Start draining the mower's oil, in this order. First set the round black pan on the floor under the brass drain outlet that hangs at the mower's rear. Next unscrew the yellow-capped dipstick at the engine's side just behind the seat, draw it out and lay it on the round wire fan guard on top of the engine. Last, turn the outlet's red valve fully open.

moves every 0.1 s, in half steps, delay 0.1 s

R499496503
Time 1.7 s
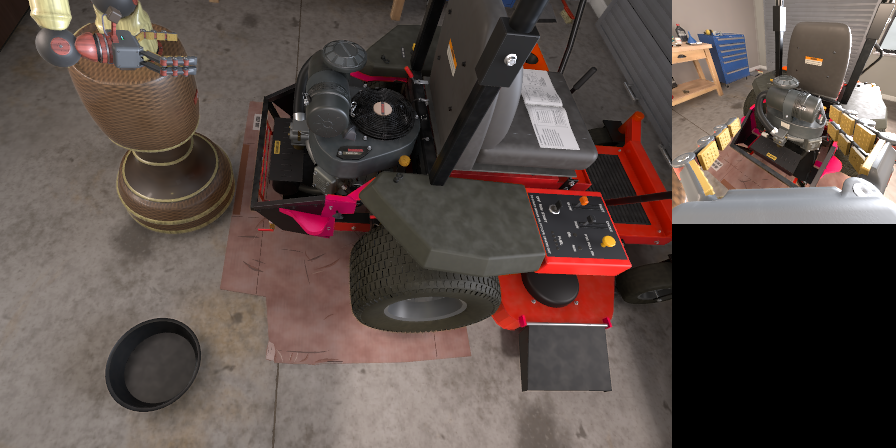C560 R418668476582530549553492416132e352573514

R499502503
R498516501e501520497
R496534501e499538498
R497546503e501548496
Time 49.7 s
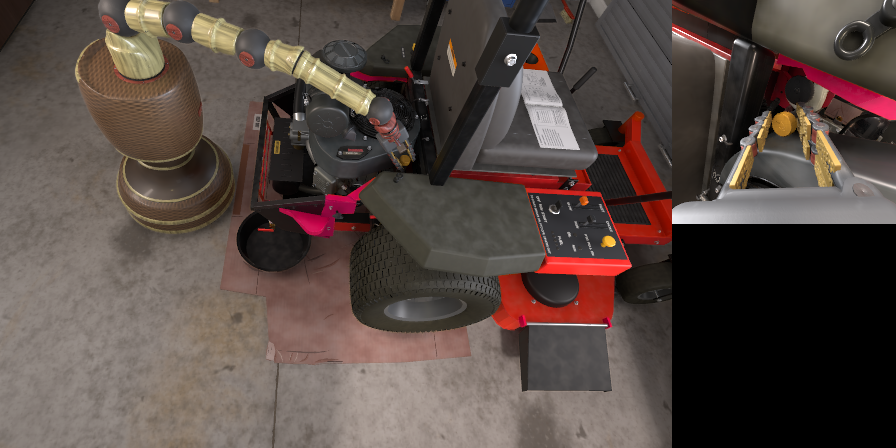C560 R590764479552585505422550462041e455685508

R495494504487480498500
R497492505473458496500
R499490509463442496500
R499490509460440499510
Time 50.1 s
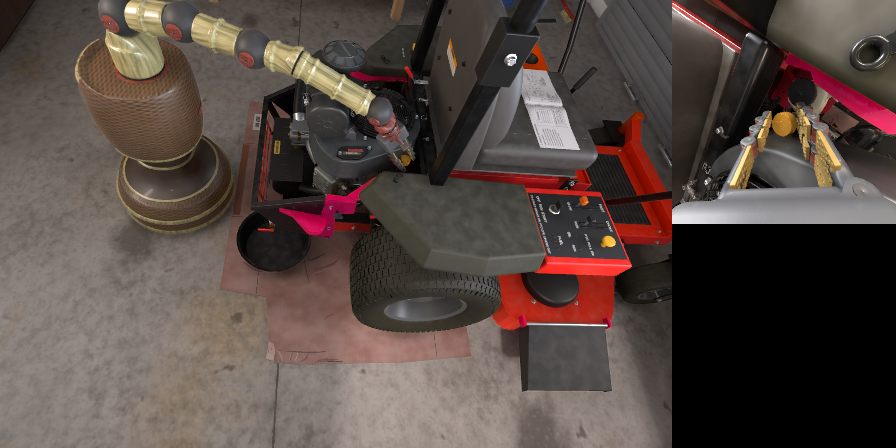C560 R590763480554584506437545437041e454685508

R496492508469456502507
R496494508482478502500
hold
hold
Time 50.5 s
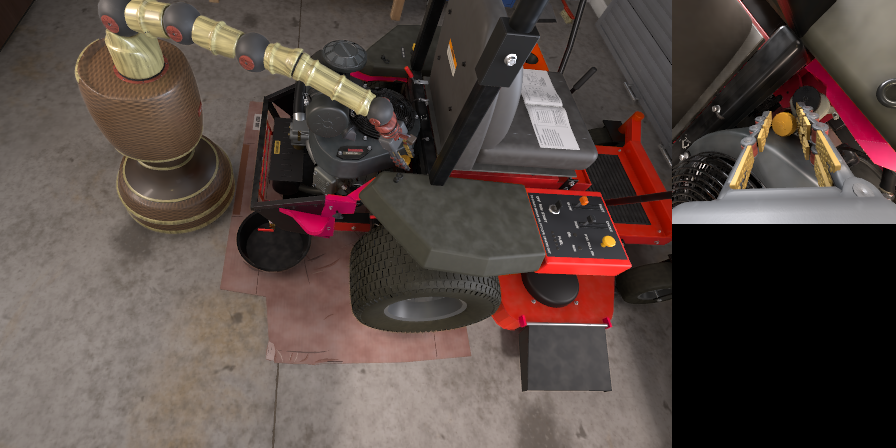C560 R591763480554584506452537421044e455687508

hold
hold
hold
hold
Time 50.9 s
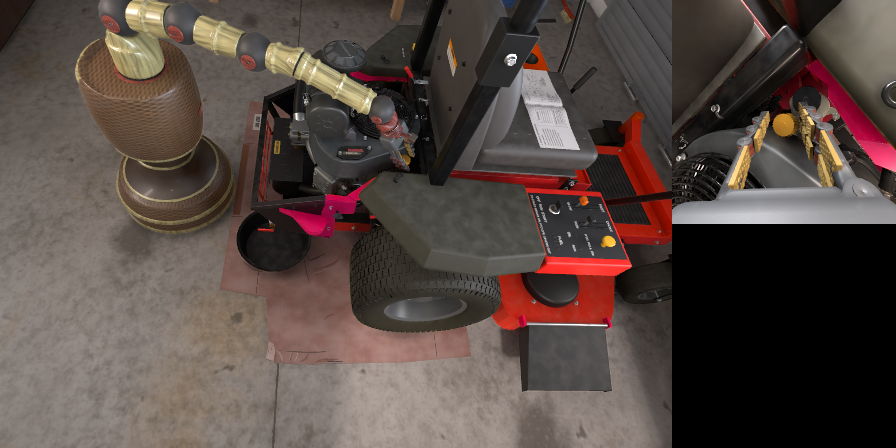C560 R591763480553585505451535420048e455687509

hold
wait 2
R487496500526542502500
R484498497547578503480
R486498496543570502500
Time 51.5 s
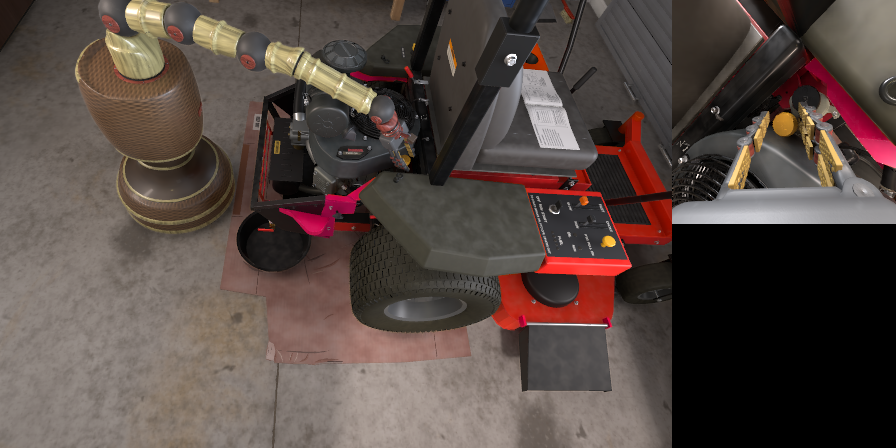C560 R590763480553585505436543436048e455684508

R489498499526540502500
R492500503511516501500
R493498504500502500500
R496494506487480498500
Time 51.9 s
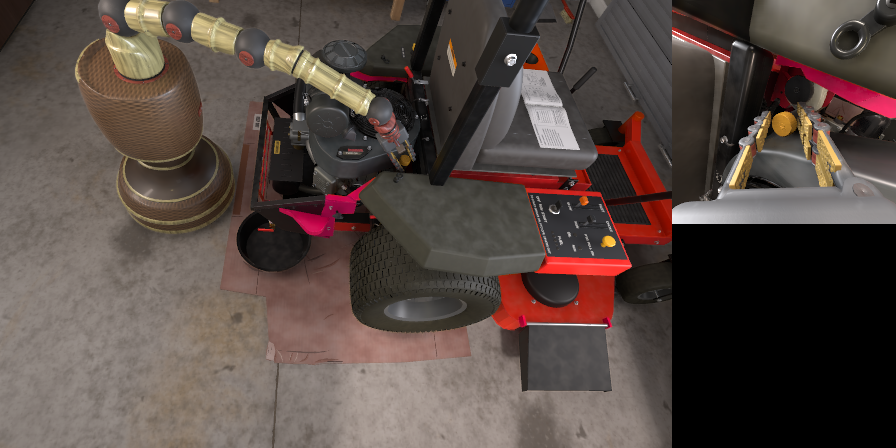C560 R590764479553585505422551462041e455684508

R498492507474458498500
R499492509463442498500
R499492509461438498510
R496492508468456500508
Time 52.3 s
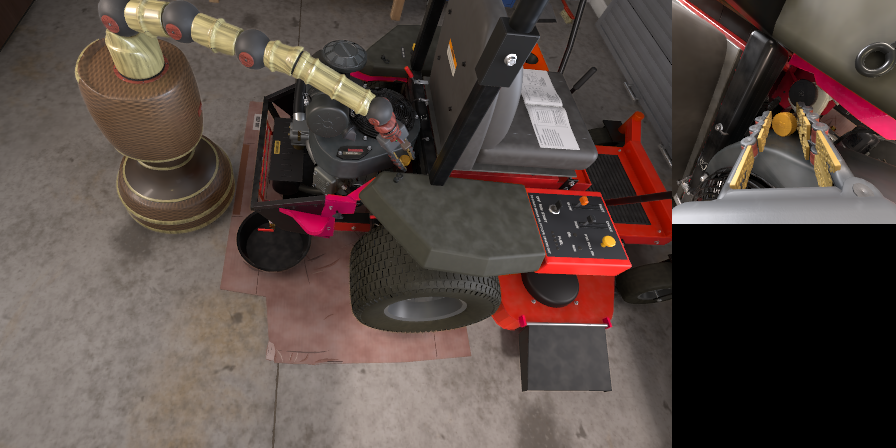C560 R590763480554584506441543432041e455686508

R496494506482480502500
R494496506491494503500
R493496504499504504500
R488498502523542505500
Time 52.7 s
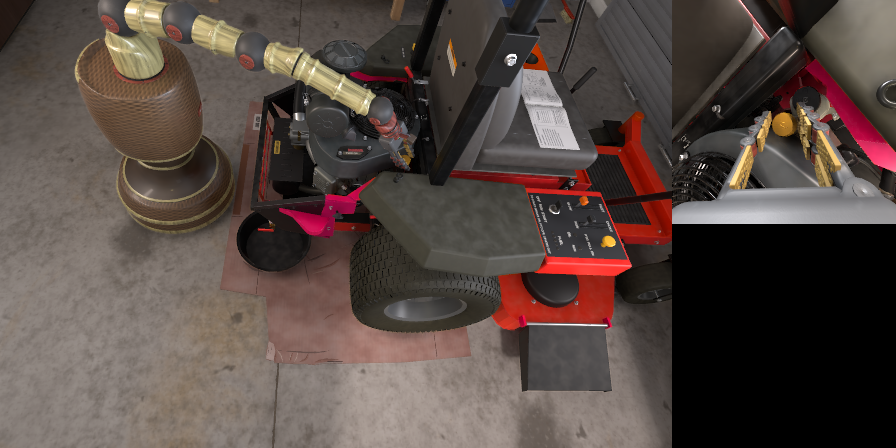C560 R591763480553584506451536421048e455688508

R486498496544574504479
R484496497539566504500
R487498500524540502500
R491496503511518501500
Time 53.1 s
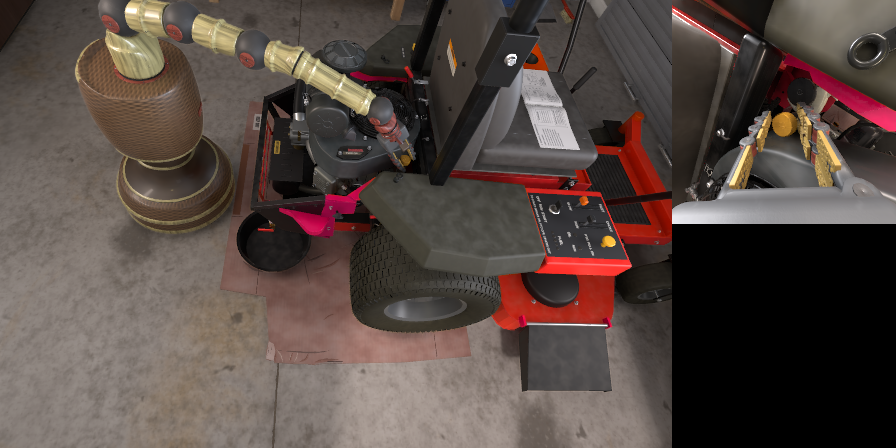C560 R590764479553585505424549457041e455684508

R493494504502502499500
R496492506489480497500
R496492508475458496500
R499490509463440496500
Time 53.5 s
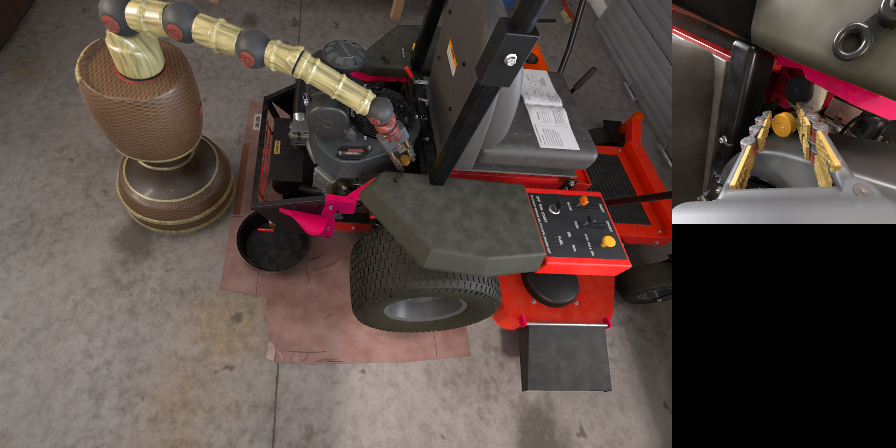C560 R590763479553585505426549453041e455685508

R499490511460438499510
R497492509469456502508
R494494508482478502500
hold
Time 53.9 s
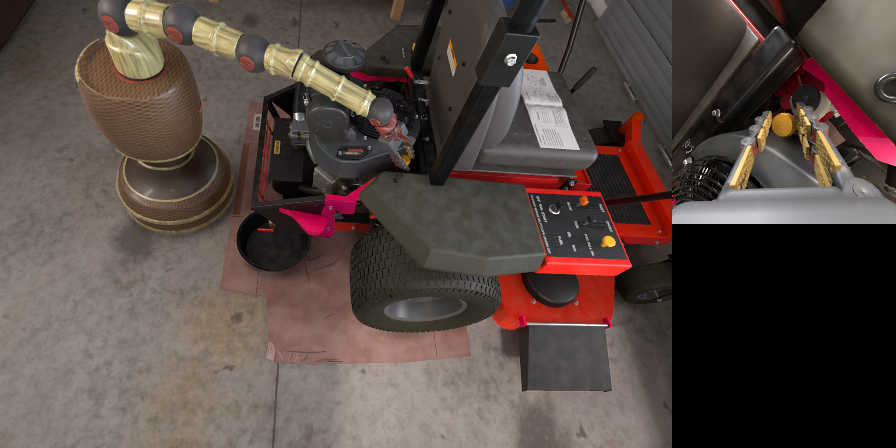C560 R591763480553584507450538422044e455689508

R489496504499506503500
R487496498524542502500
R484498497544574504479
R484498497541566503500
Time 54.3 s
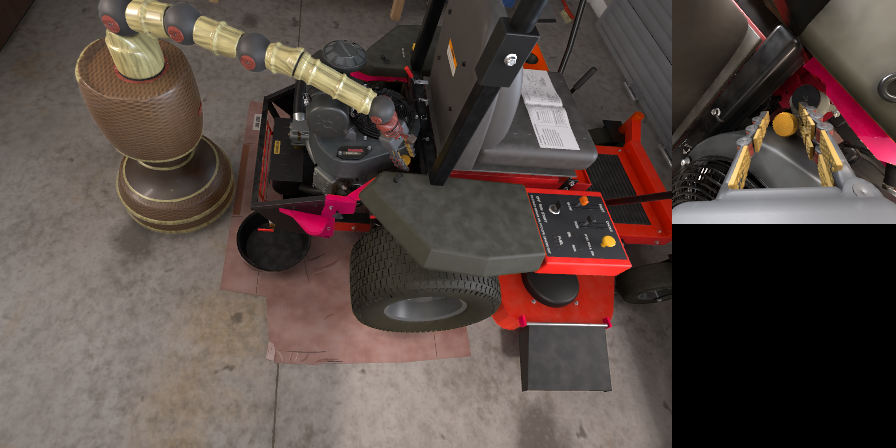C560 R590763480553585505437543436048e455686508

R490496501524540502500
R492496503511518501500
R492494503500502500500
R495494504487480498500
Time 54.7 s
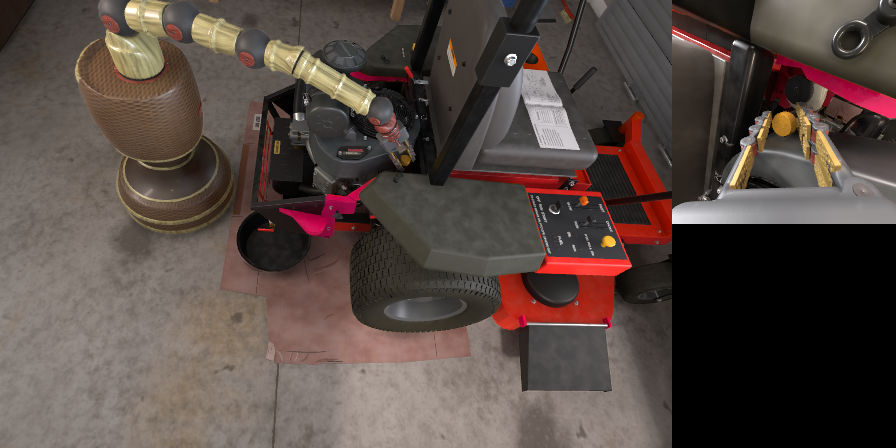C560 R590764479552585505422550462041e455684508

R497492505475458496500
R499490509465442495500
R499490509460440499510
R497492509468458500508
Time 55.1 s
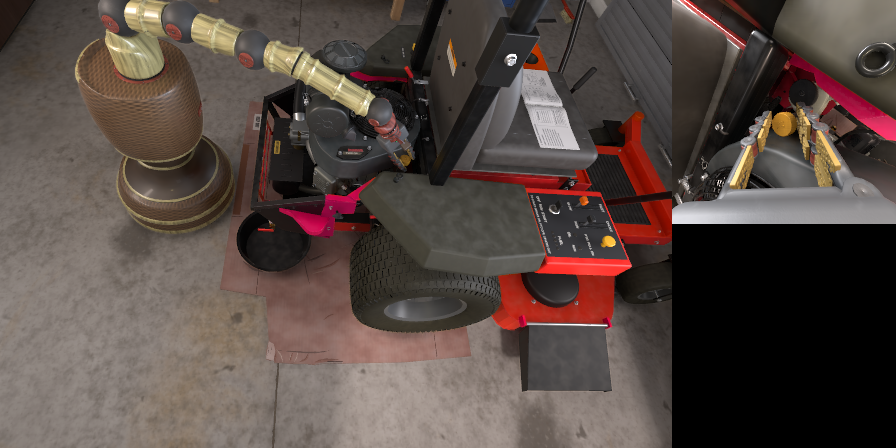C560 R590763480554584507441544433041e455686508

R496494508482478502500
hold
R493496504499506504500
R487496500522542503500
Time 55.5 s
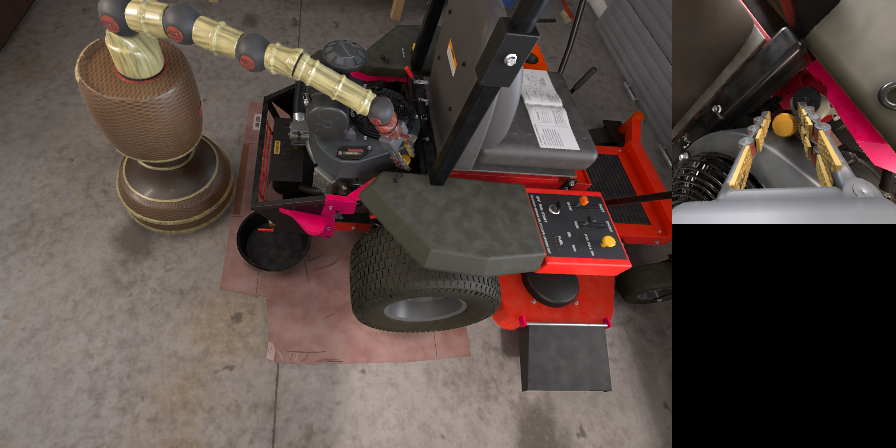C560 R591763480553585506451536421049e455688508

R484496497544574504479
R484498497541566503500
R487500500524540502500
R491498503509518501500
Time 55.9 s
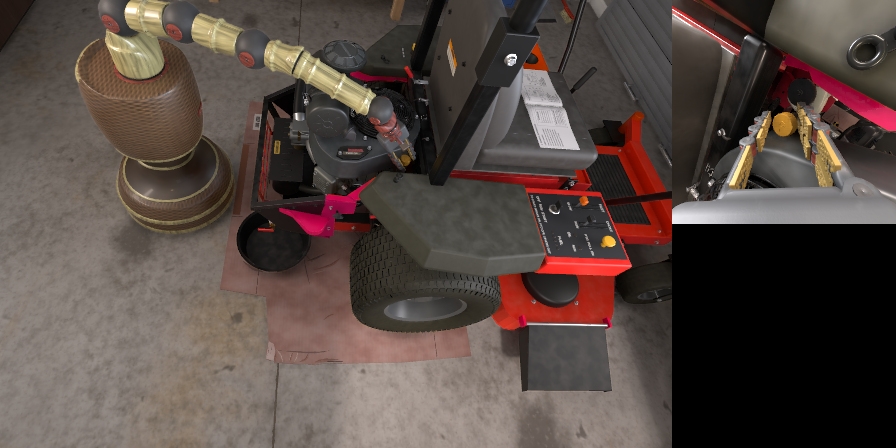C560 R590763479553585505424550458041e455684508

R493496504500502500500
R496496506489480499500
R498494507476458498500
R499492509463440496500
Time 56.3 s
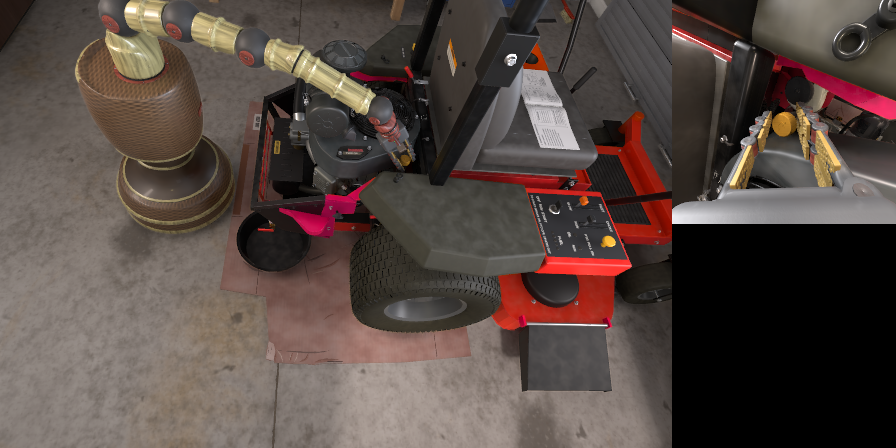C560 R590763479553585506426549453040e455685508

R499492511457438498510
R497492509466456501508
R494494508482478502500
R494496506491492503500
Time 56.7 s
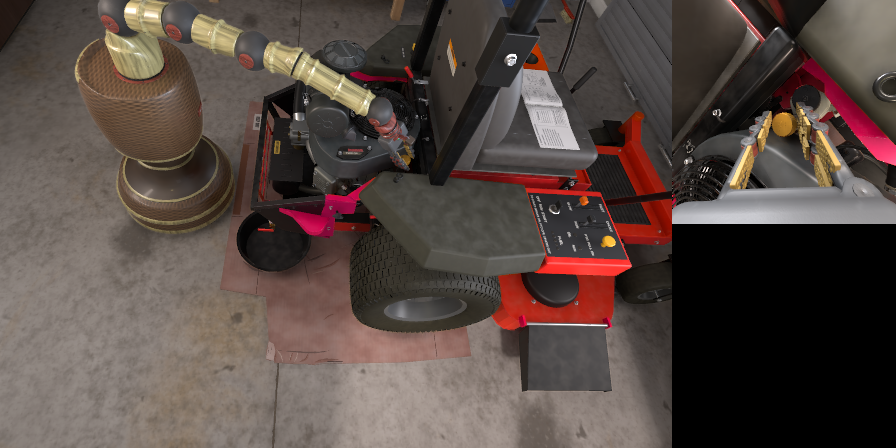C560 R591762480554584507450538422040e455686508

hold
hold
hold
R492492503
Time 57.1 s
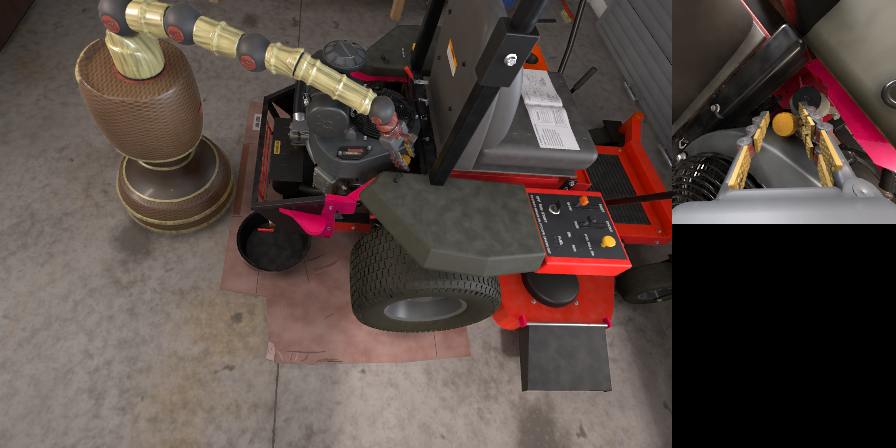C560 R591763480553585505451535420049e455688509

hold
hold
hold
R487498500524542502500
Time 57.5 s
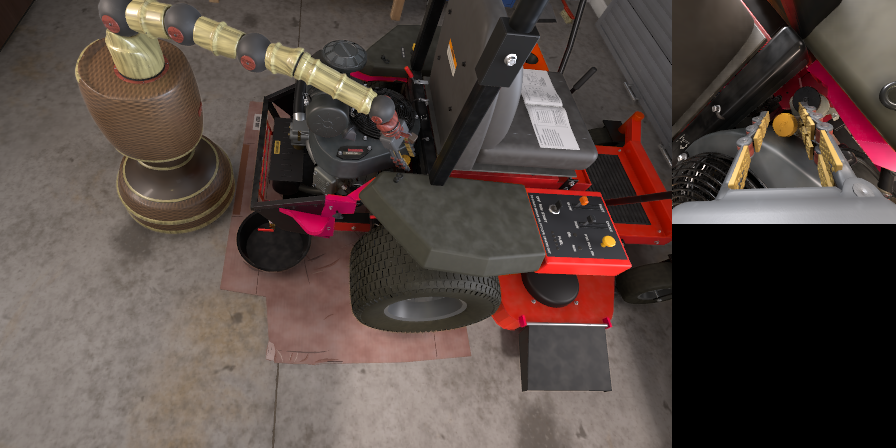C560 R591763480553585505451535420049e455688509

R484500497547578503479
R484498497543570502500
R487496500524540502500
R492496503511516501500
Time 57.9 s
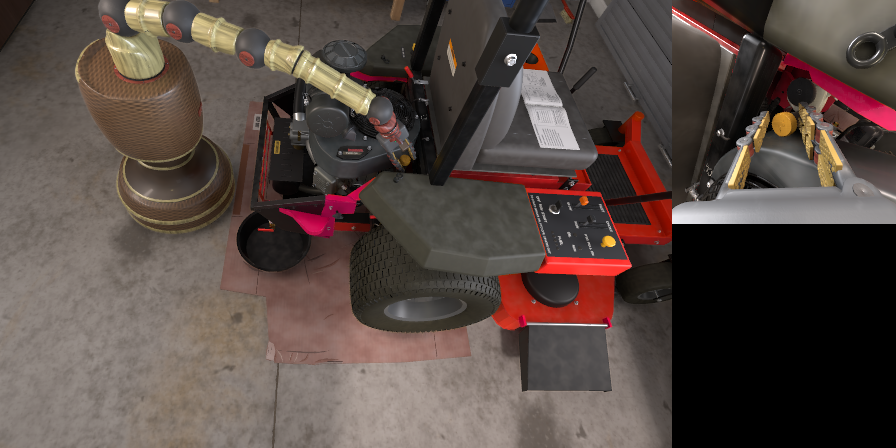C560 R590763479553585505424550458049e455683508

R493498504502502499500
R497496505487480498500
R498494507472458499500
R499492509463442498500
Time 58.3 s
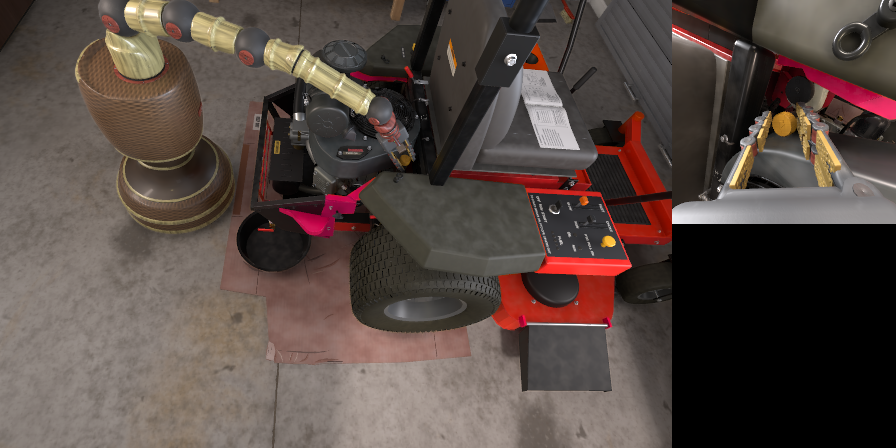C560 R590763479553585505427549452041e455685508

R499492509461438498507
R496492508470456499500
R496494506482480502500
R494494506490494501500
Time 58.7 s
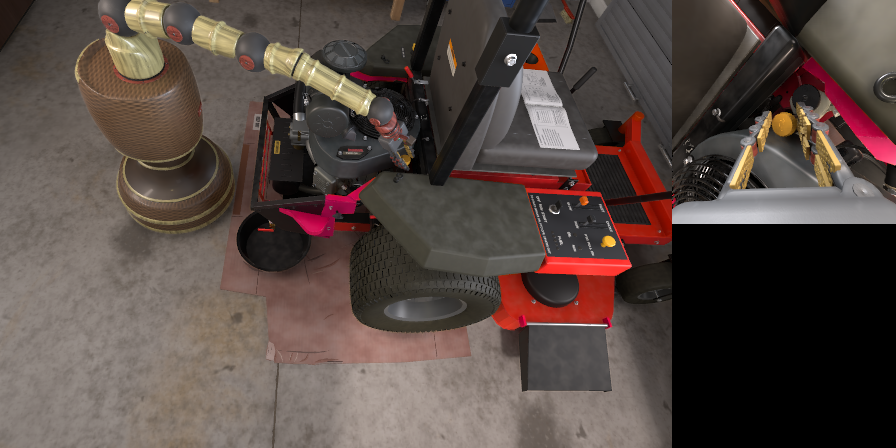C560 R591763480554584507450538422041e455688508

R493496504497504503500
R490496501522540503500
R484500497544574504480
R484496497539566504500
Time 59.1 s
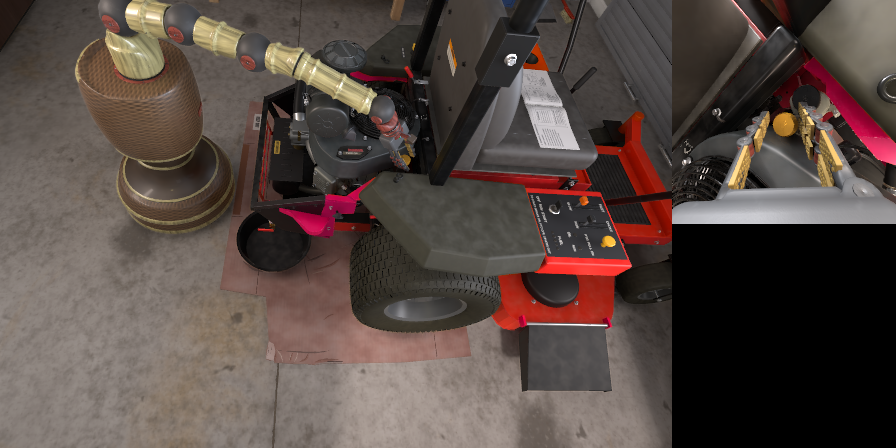C560 R591763480553585505437543436048e455685508

R489494499524540502500
R492498503511518501500
R494498502502502499500
R495494504487480498500
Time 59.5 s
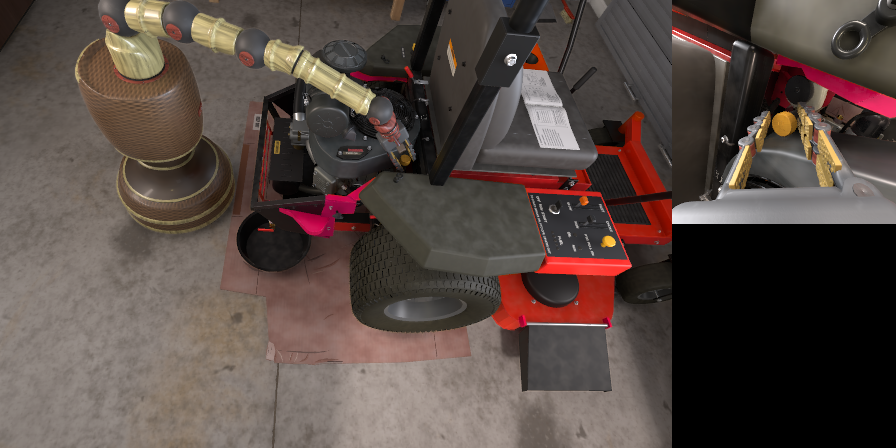C560 R590763479553585505422551463042e455684508

R497492505472458497500
R499492509463442498500
R499490509460438499510
R497492509468458500507
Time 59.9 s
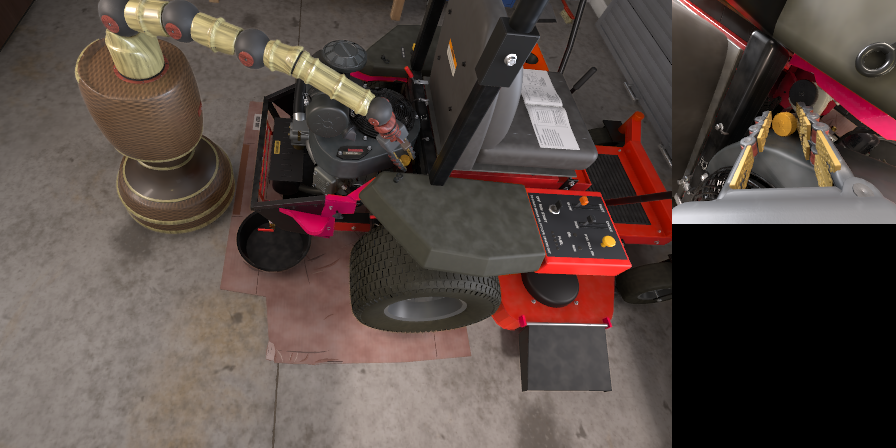C560 R590763480554584507441544432041e455686508

R496494508482480502500
hold
R491498503499504503500
R487496498524542502500
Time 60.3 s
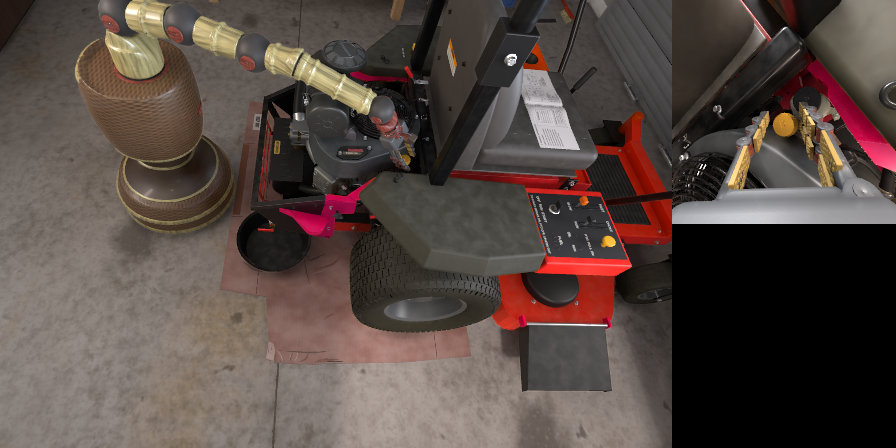C560 R591763480553585505451536421049e455688509

R484496497544574504480
R484498497541566503500
R488498502524540502500
R492496503511518501500
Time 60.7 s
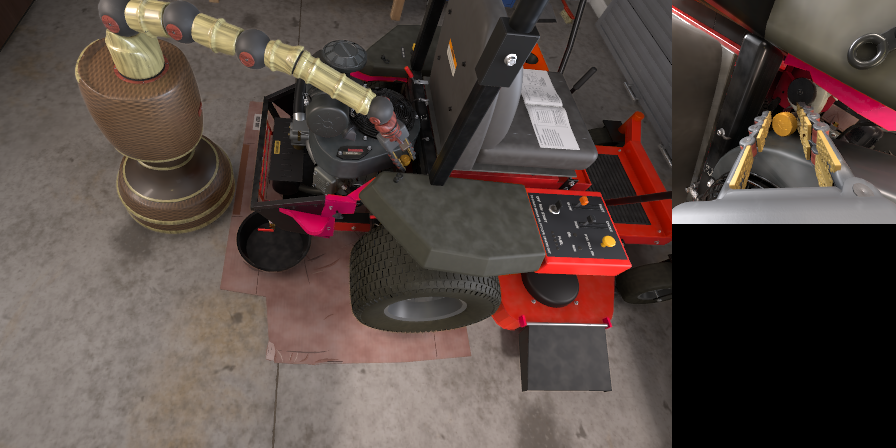C560 R590763479553585505424550457042e455684508

R492496503502502499500
R496494506489480497500
R498492507474458498500
R499492509463440496500
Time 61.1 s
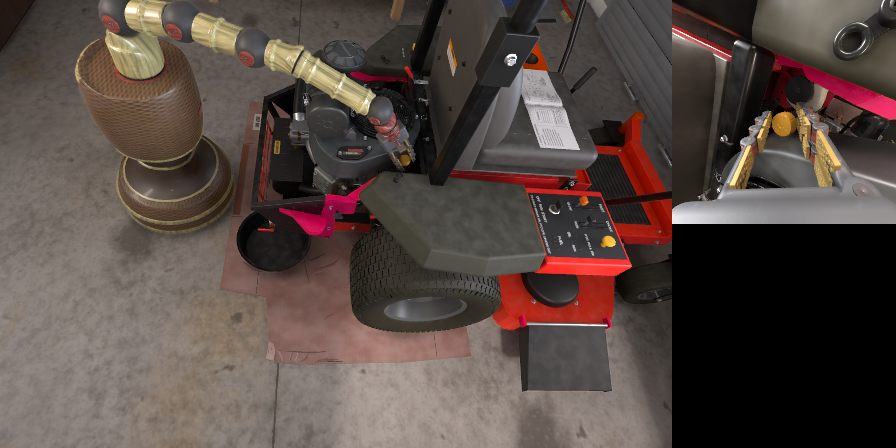C560 R590763479553585505426548453041e455685508

R499492509461438496510
R496492508468456500508
R496494506482480504500
R494496506491494503500
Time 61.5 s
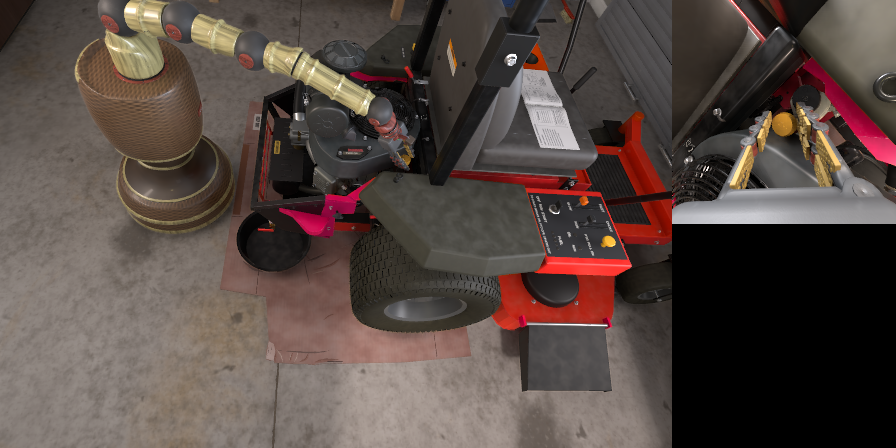C560 R591762480554584506450538422044e455688508

R489498506501504502500
R487492500524540502500
R484498495544574504479
R486502496541568503500
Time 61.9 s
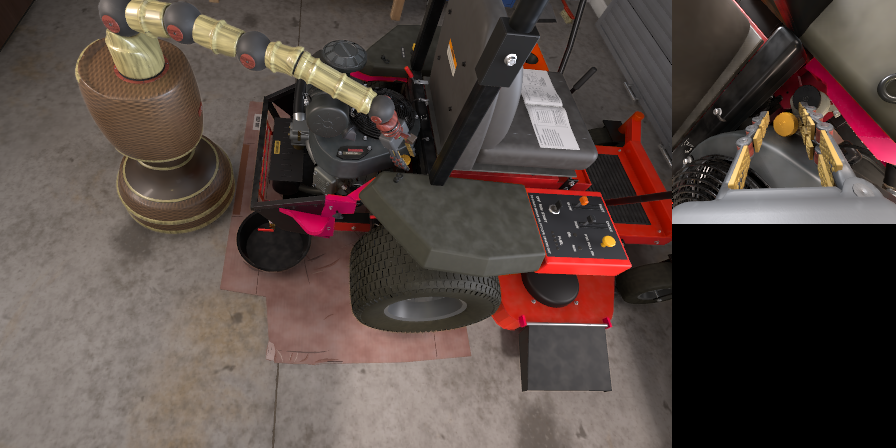C560 R591762480553585505437543436048e455685508

R490496501524540502500
R492494501511518501500
R493494504502502499500
R496492506489480497500
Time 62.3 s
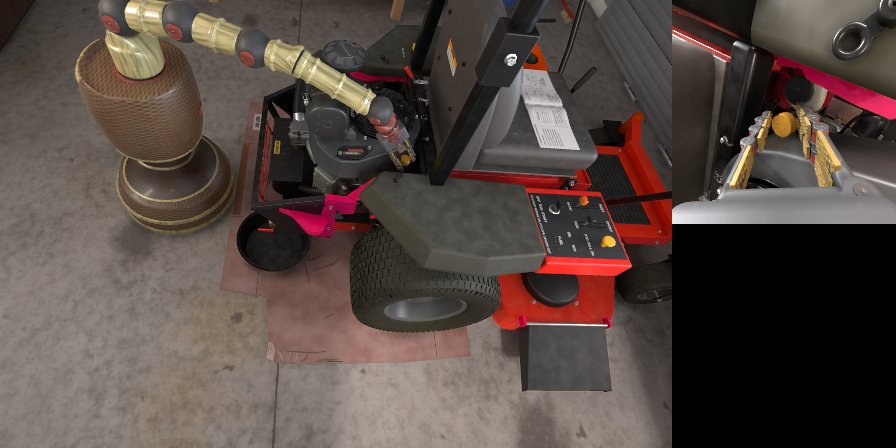C560 R590763479552585504422550462041e455684508

R496490508473458496500
R499490509463440496500
R499490509460438499510
R496490508469456502507
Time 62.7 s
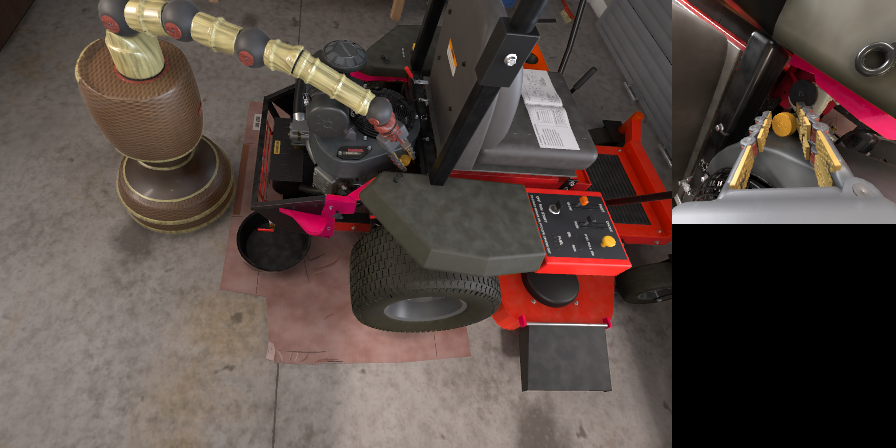C560 R590763480554584506440544433041e455687508

R494492508482478502500
R494494506
hold
hold
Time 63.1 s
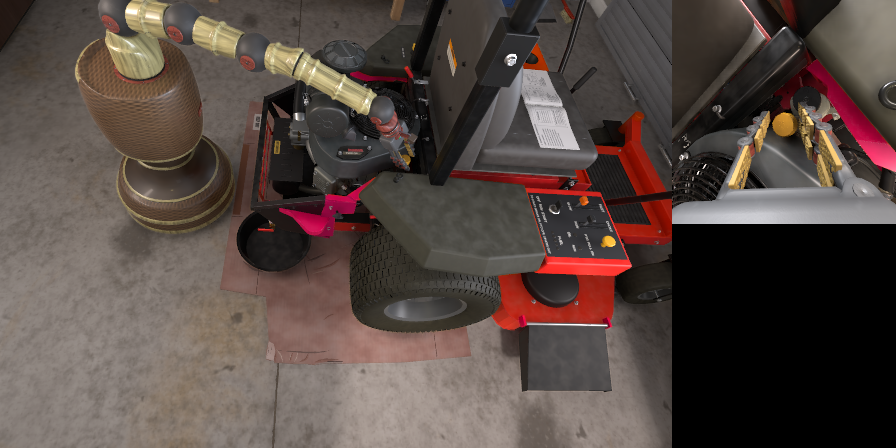C560 R591762480553585506451536420050e455688509

hold
R491496503
hold
hold
R487498500526542502500
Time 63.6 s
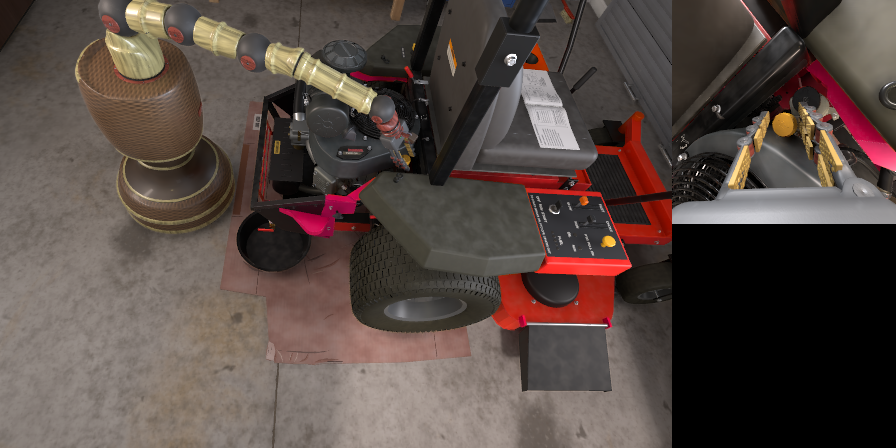C560 R591762480553585505451535420048e455688509

R484500497547578503480
R484498497541570503500
R490494501524540502500
R492496503511516501500
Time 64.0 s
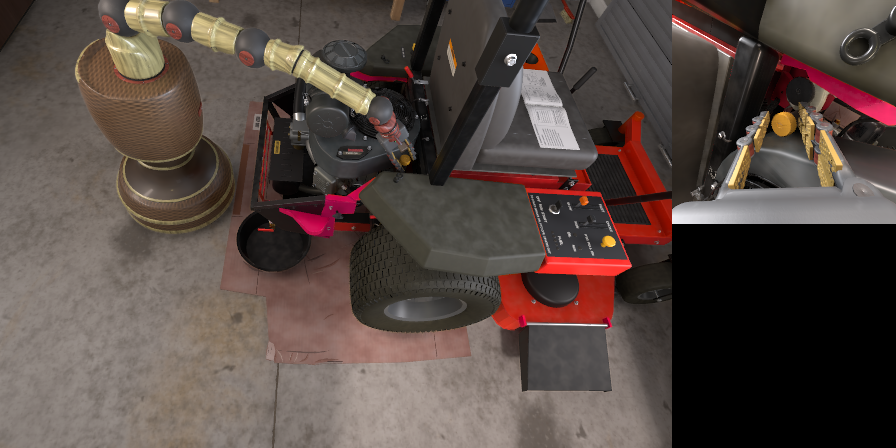C560 R590763479553585505423550460047e455684508

R492498503502502499500
R495494504487480498500
R498492507473458496500
R499492509463442498500
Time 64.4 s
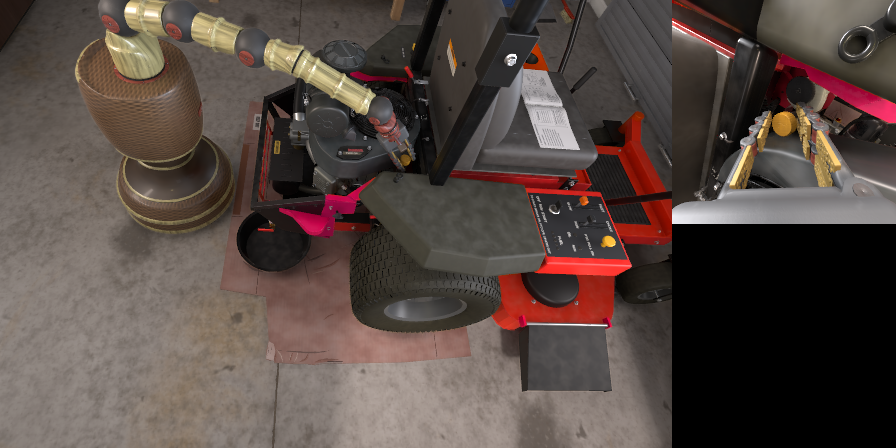C560 R590763479554584505430548448041e454684508

R499492509460438499510
R498492507468456500507
R496494508482480502500
R496496506491494503500
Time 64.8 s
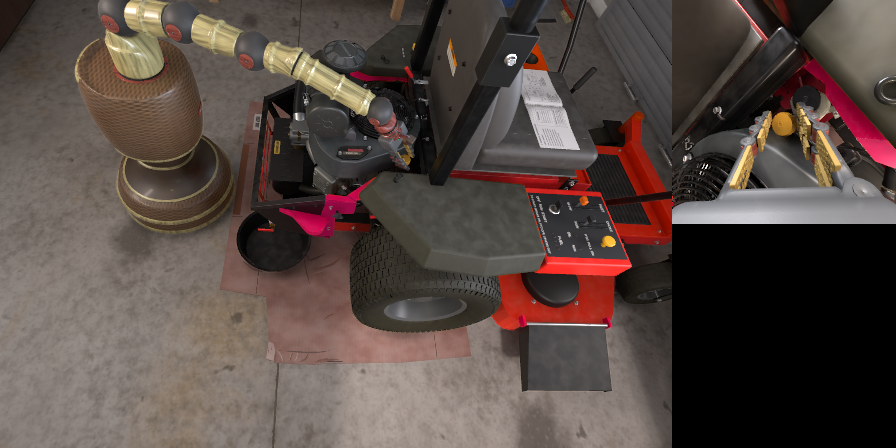C560 R591762480554584506451537421041e455687508

R493498504499506503500
R488498502522542503500
R484494497544574504480
R486494496541566503500
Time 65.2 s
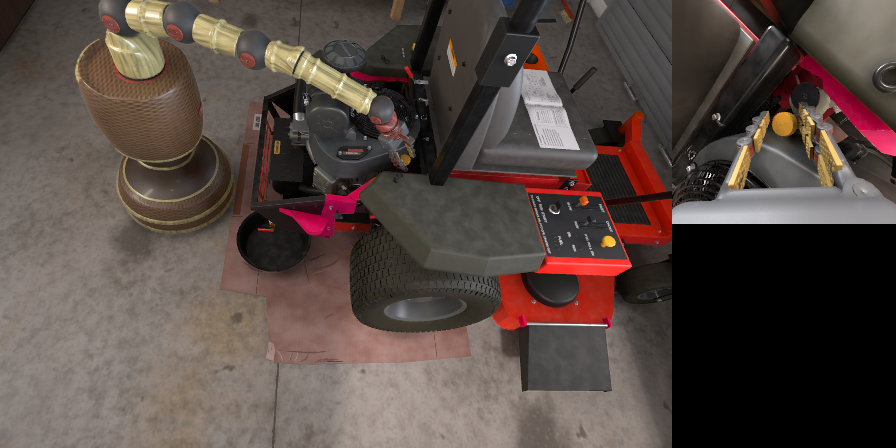C560 R590762480553585505431546443045e455684508

R489500499524540502500
R492500503511518501500
R495500504500502500500
R496498506487478498500
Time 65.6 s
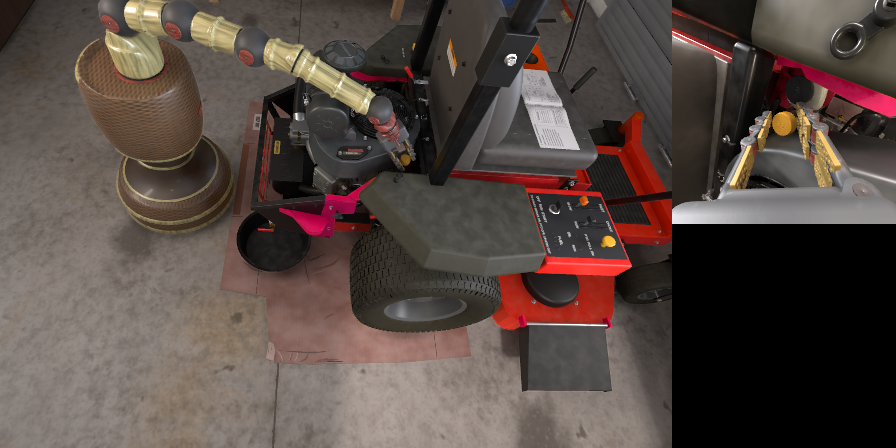C560 R590763479553585505422551462040e455683508

R498496507474456498500
R501494508465442497500
R501494508463440496510
R498496507472458497508
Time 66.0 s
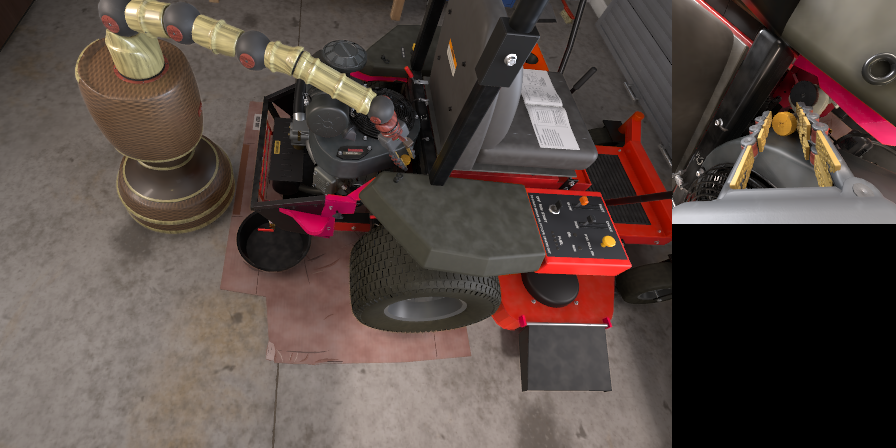C560 R591762480553585505444540427041e455687508

R496498506485480499500
hold
hold
hold
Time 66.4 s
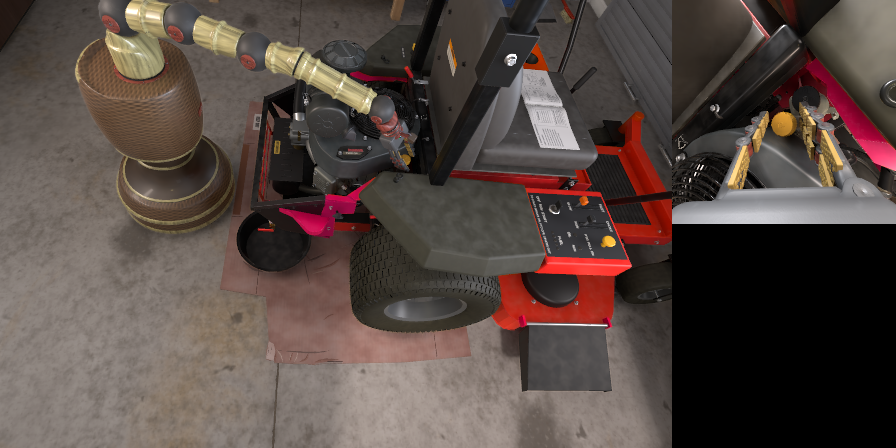C560 R591763480553585505451535420049e455687509

hold
hold
hold
R493496504502502499500
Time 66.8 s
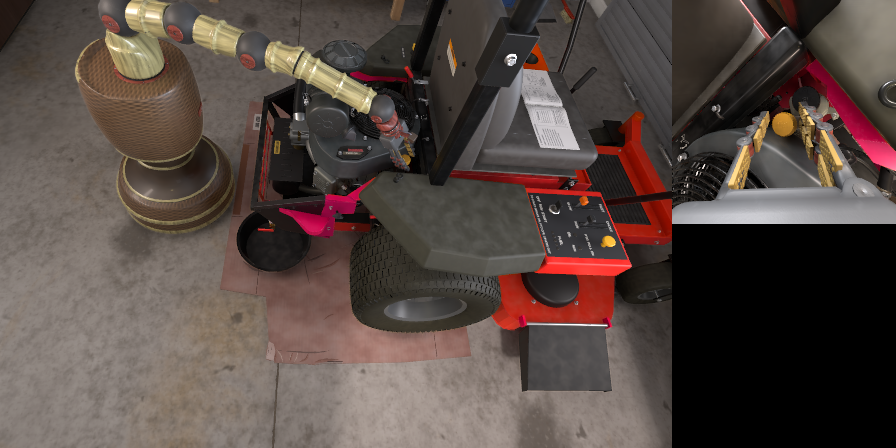C560 R591762480553585505451535420049e455687509

R489496506509514501500
R485500507517526501500
R486500509517528501500
R487502511511520501479
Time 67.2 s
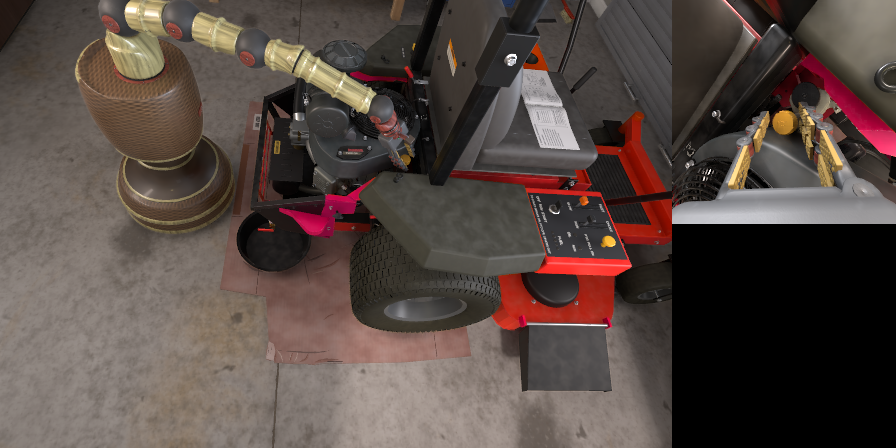C560 R590763481553585505440542432049e455683509

R491500510506510500500
hold
hold
hold
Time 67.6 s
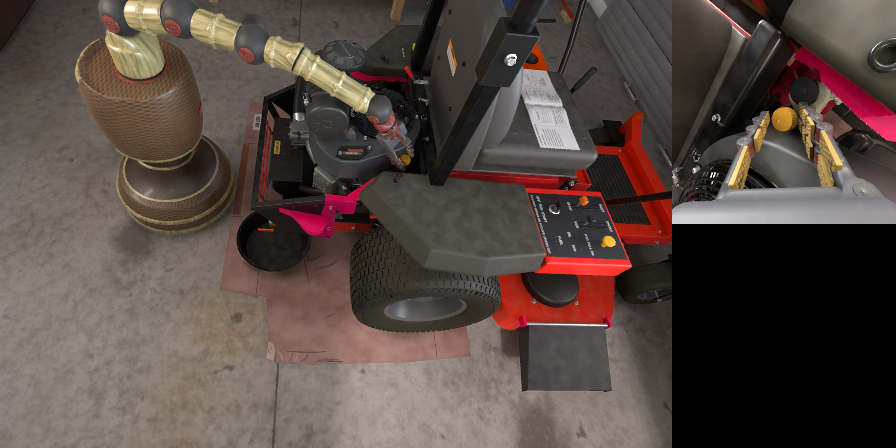C560 R589764481553585505437543436048e454682509

R495496504
hold
hold
hold
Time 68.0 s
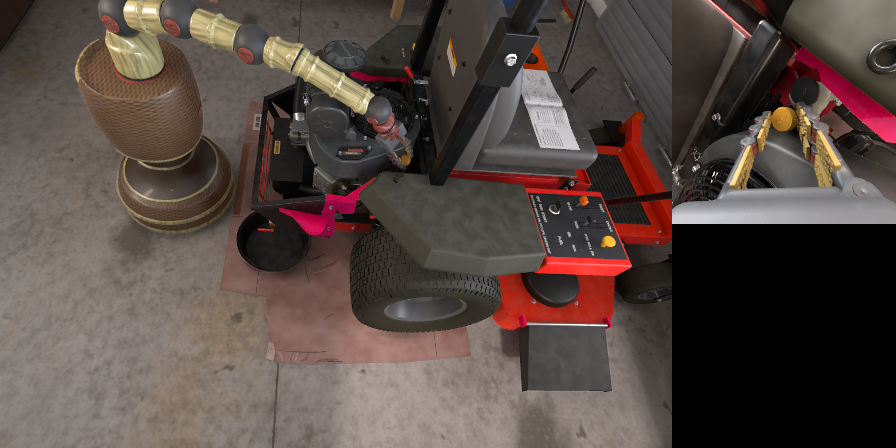C560 R589764481554584506438545435041e454682509

R496496506492496503500
R496494506490492501500
R496488506492494501500
R495482504
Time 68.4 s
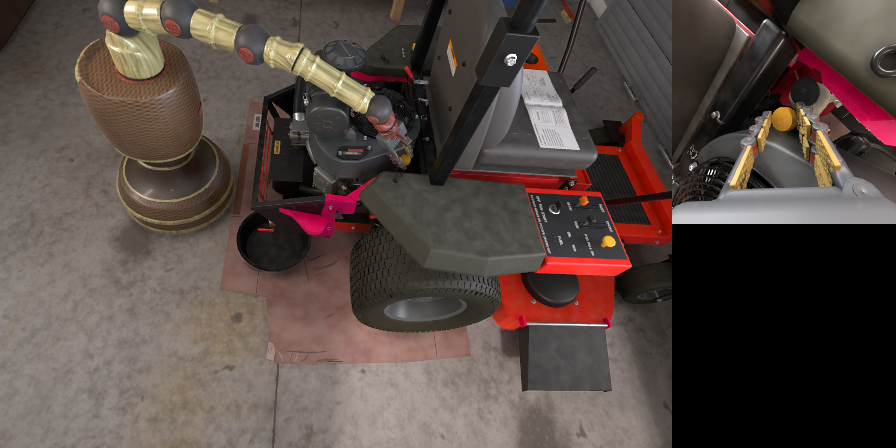C560 R589764481553585505440542432041e454682509

R496480506
R496482506497498499500
R495488504
hold
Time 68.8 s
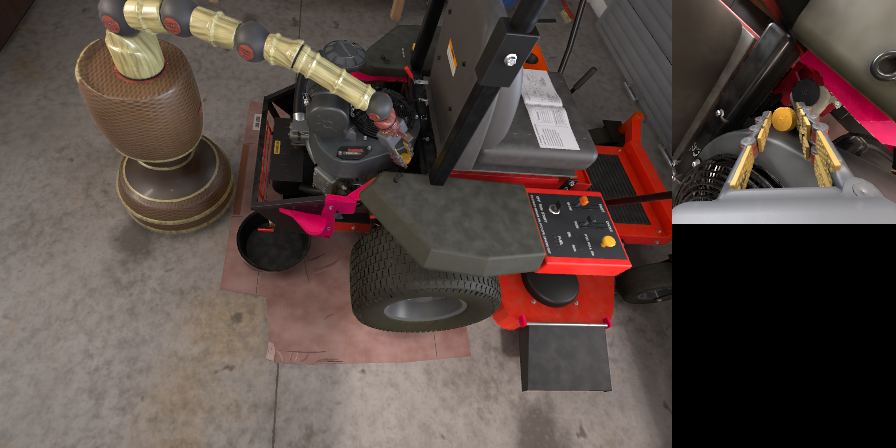C560 R589761482553585505440541431041e454680510

hold
hold
R496490501
R496480501
